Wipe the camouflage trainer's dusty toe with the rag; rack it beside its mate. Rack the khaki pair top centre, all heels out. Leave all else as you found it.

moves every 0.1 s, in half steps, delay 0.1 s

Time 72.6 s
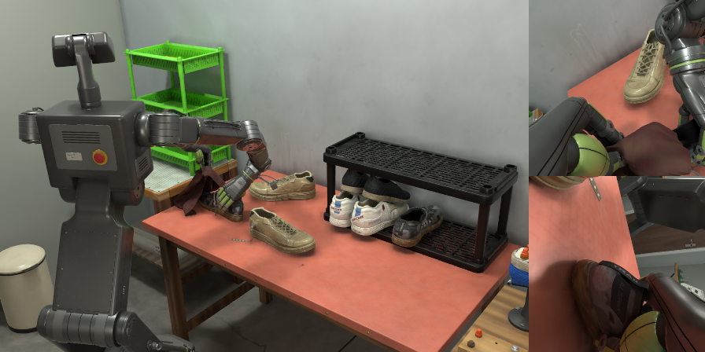C524 R452748740452582531446500416034t525526624i519577625m503573626r487566621l472568609e477659693 L427714761518597482427501431000t510462625i522450626m504446628r487452622l472451609e323658741

L415454499
L430466499
L454478499
L478488498
hold
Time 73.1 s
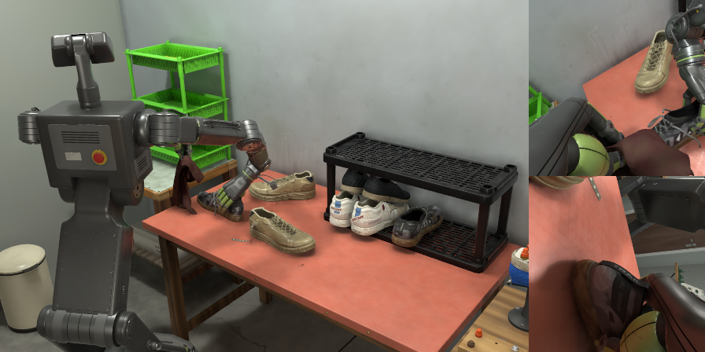C524 R452748740452582531446501416034t525526624i519577625m503573626r487566621l472568609e477659693 L410704761518597481427500432000t510462625i522450626m504446628r487452622l472451609e308654742

hold
hold
hold
hold
hold
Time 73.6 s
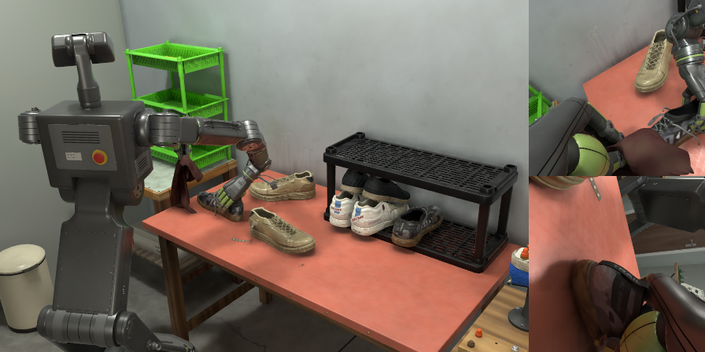C524 R452748740452582531446501416034t525526624i519577625m503573626r487566621l472568609e477659693 L410704761518596481427500432000t510462625i522450626m504446628r487452622l472451609e308654743

Rt498547475r501495499
hold
hold
hold
hold
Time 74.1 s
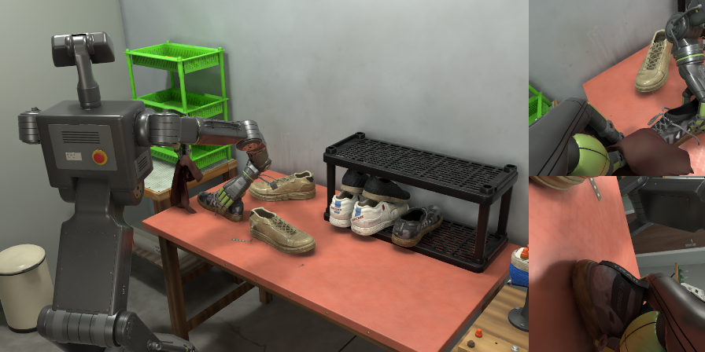C524 R452748740452582531446500416034t525526624i519577625m503573626r488566621l472568609e477659693 L410704761518596481427500432000t511462625i522450626m504446628r487452622l472451609e308654743

R497470497 L497488482503506503500
R497440497 L499476463506514505500e503478505
R499410492500502500500 L499462445511520509500e506466508
R502396478500508500500r500494498 L498456431514526509500e509462508
R507410451503520503500 L498452423515528510500
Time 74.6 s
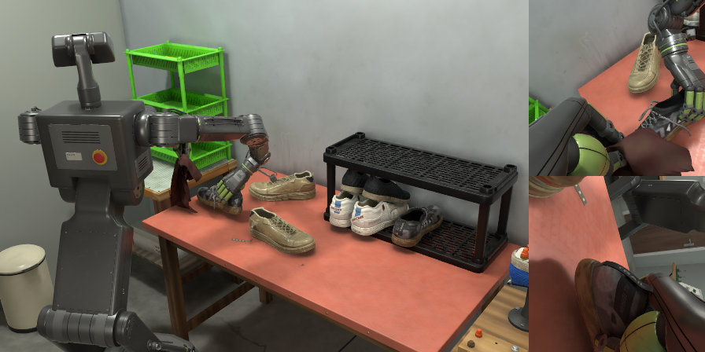C524 R452735740453582532445501417034t525526624i519577625m503573626r488566621l472568609e486647686 L410699753512598485420500440000t511462625i522450626m504446628r487452622l472451609e309648744

R510438422503530505500 L497452422515528510500
R508460405503536505500 L498452423514528509500
R509468404505538507500 L499454429515528507500
R507474404505538507500 L498462443513522506500
R507476404506538505500 L496472458509516505500
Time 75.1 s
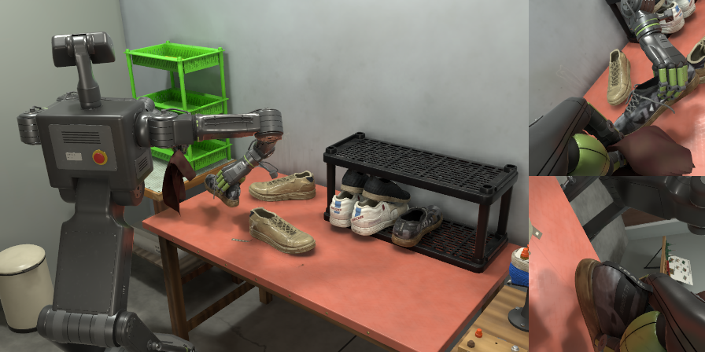C524 R456722719462579548422501437034t525526624i519577625m503573626r487565621l472568609e498638650 L411687733502600497407501462000t511462625i522450626m504446628r487452622l472451609e313639745

R507474407505538504500 L496484476503510503500
R508474405505538504500
R508476405506538505500e459490355
R508476405507536504500e445490356
R507476407506536502500e432488363
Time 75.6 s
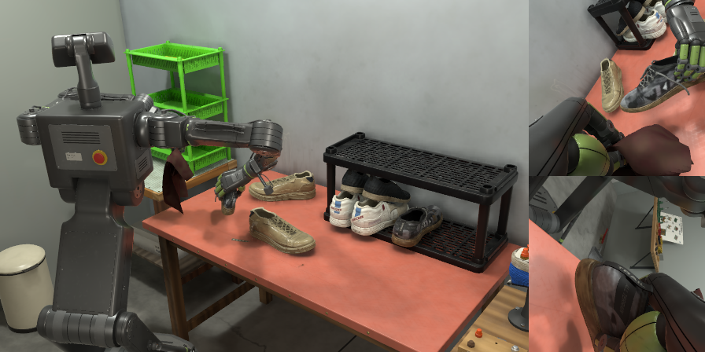C524 R459716695479575562405500468034t525526624i519577625m503573626r487565621l472568609e490635610 L410684730500600500405500468000t511462625i522449626m504446628r487452622l472451609e314637745

R507478410506536502500
R506480424506532502500
R503484446504522501500
R503490471503512500500t497547475m502480493
hold
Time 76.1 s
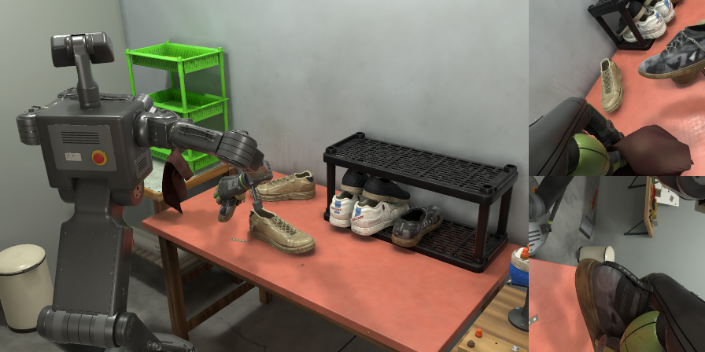C524 R462712676497572569400500495034t525526624i519577625m503573626r487565621l472568609e473631588 L410684729500600500405500468000t511462625i522449626m504446628r487452622l472451609e314637745

R500498500500500500500
hold
hold
hold
B500499499
